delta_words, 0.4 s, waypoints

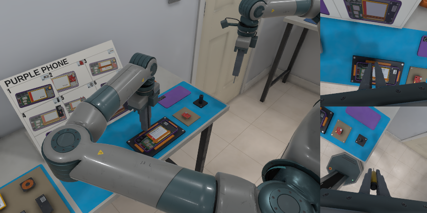R 319 546 849, 0 100 0, 40 0 92, 14. L -50 648 632, 0 100 -1, 50 1 87, 9. Base. Camera 1545, 0 66 75, 100 0 0

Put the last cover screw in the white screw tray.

R right 1 tipaway 0 close 14 L right 58 down 11 away 44 tipaway 1 cw 16 open 1 B500500500
